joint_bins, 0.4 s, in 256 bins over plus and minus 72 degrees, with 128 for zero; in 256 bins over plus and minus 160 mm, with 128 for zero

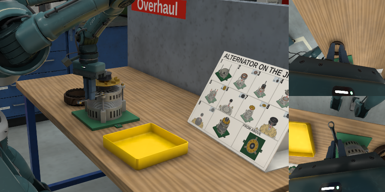R joints 121 23 -124 131 -79 57 69, 298 -84 135, 0 -1 -100, -46 89 -1, 9. L joints 121 76 -106 108 -78 101 -83, 390 386 257, -1 0 -100, 90 -43 -1, 14. Torso joints 406. Base. Camera -105 -1289 547, 43 85 -31, 89 -45 1

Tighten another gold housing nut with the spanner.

128 132 127 129 127 129 114 0 128 128 128 128 128 128 128 32 128 128 128 128
